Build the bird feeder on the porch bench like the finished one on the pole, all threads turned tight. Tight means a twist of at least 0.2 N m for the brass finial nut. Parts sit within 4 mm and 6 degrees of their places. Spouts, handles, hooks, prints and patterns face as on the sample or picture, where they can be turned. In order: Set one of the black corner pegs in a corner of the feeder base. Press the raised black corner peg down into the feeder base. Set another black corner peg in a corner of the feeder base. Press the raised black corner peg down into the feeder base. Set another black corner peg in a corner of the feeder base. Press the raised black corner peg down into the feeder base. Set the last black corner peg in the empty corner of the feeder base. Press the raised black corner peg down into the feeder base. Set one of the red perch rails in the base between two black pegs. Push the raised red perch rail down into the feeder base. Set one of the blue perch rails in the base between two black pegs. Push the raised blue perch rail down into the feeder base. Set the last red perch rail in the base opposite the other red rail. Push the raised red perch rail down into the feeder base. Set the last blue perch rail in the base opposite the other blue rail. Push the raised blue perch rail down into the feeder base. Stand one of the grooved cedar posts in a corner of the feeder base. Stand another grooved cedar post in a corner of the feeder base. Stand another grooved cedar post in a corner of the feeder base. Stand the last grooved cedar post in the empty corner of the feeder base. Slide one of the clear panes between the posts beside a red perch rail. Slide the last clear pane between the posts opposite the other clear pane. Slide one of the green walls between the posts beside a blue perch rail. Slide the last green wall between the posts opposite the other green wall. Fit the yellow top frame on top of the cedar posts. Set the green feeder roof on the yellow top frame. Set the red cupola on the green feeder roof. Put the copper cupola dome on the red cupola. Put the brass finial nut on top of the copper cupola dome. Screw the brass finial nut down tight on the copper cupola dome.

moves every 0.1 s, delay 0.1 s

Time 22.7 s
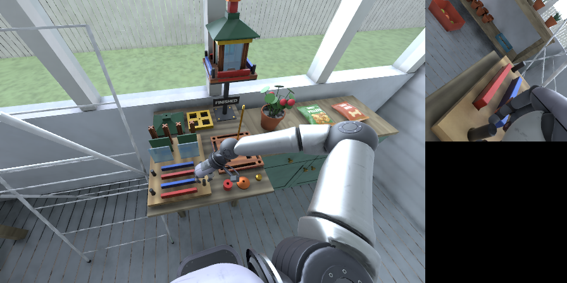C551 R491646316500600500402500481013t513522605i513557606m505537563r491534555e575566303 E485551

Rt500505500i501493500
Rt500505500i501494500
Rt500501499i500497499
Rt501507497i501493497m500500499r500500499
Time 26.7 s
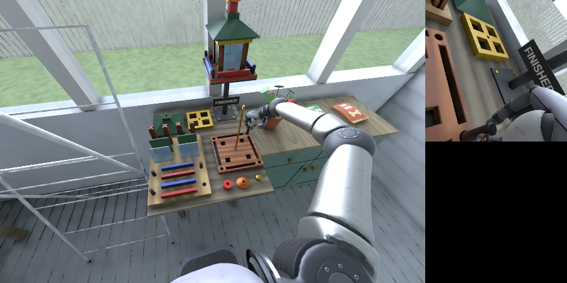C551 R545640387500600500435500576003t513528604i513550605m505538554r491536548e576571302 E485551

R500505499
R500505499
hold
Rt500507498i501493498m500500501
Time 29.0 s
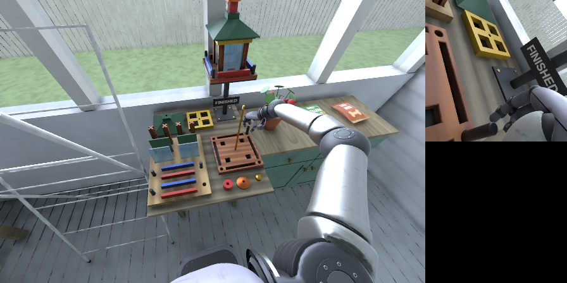C551 R545642387500600500435500576019t513517604i513561605m505537561r491533555e575572303 E485551

R499488499
R500484499
R501484498
R504487494
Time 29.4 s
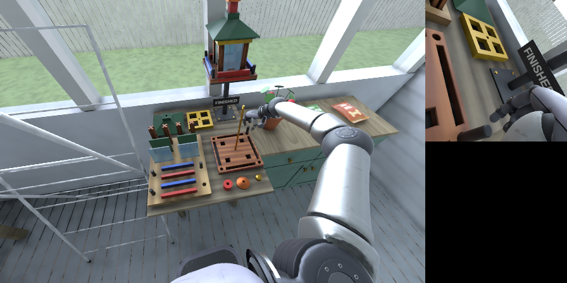C551 R545639387500600500435500576019t513517604i513561605m505536562r491534555e576570303 E485551

R507492489
R508496487
R508500488
R505504492499500500500
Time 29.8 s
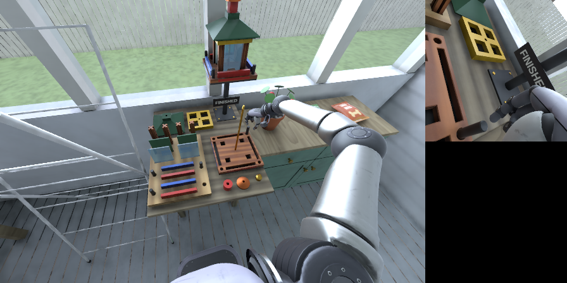C551 R547636384500600500435500576019t513517604i513561605m505536562r491534555e580568300 E485551

R502507496
R500509499
R499511499499500499500
R500513499
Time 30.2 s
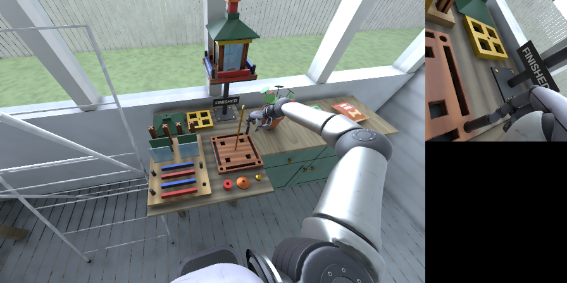C551 R548638383500600500435500576019t513517604i513561605m505536562r491534555e581569299 E485551

R500514498i500501500
R501516498
R501516499
R500513499
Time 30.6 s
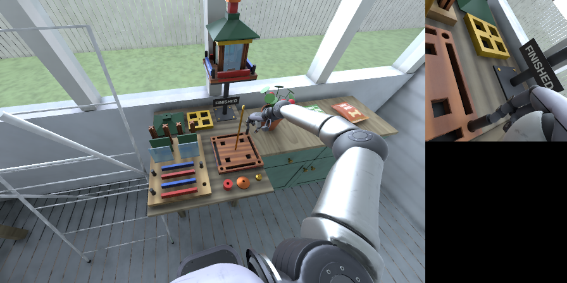C551 R548640383500600500435500576019t513517604i513561605m505536562r491534555e580570300 E485551

hold
R501512499
Ri500503501
Ri500503502
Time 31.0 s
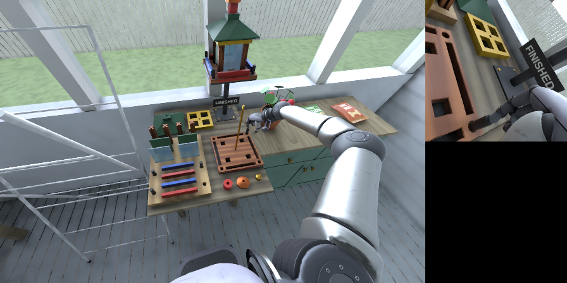C551 R548641384499600501435499576018t513517604i513560604m505536562r491534555e580571301 E485551

R501511498i500504502
R501509498i499504502
R500506499498500499500i499505501
R499503499499500499500
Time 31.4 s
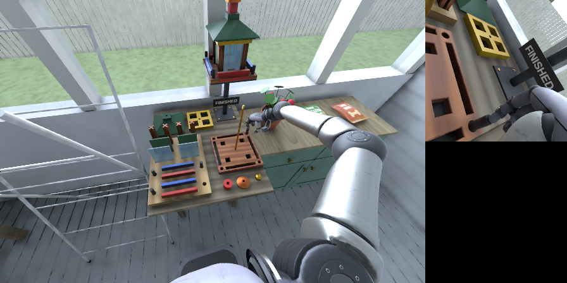C551 R548641384499600501435499576019t513517604i513560605m505536562r491534555e580571301 E485551

R499500500500500500500
R498495498
R499490495i500504501
R500485484500500499500i500501500
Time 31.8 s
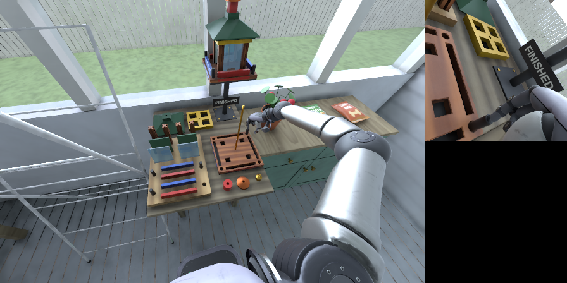C551 R548640382498600501435498576021t513517604i512564606m505537562r491534555e581570299 E485551

R501483470i500498499e524489476
R499485455i500497499e532494466
R495487446
R488489441
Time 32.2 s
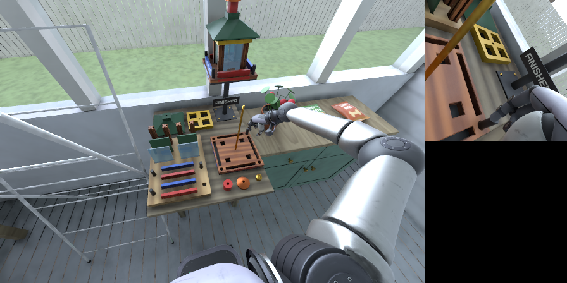C551 R548635371499600501435499576020t513517604i512562605m505537562r491534555e588566291 E485551

R480490442t499503500i500496500
R469492446t500503500
R461494452i500497500
R453495460t500503499i500496499
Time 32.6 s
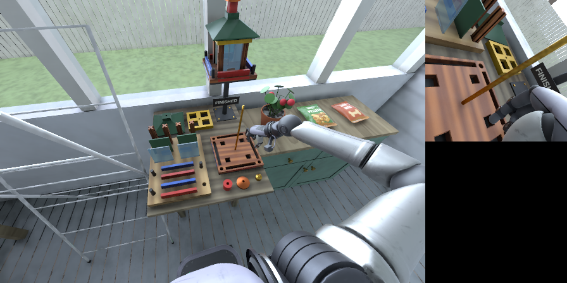C551 R541632352499600501435499576016t513519604i513559605m505536562r491534555e599569277 E485551

R447497467499500499500t500509498i501491498m500500498r500500498
R443498474t500501500i500498500m499500500r500500501
R440500479t501505499i501495499m500500499r500500499
R439502485t500496501i500505501m500500501r500500501e470478540
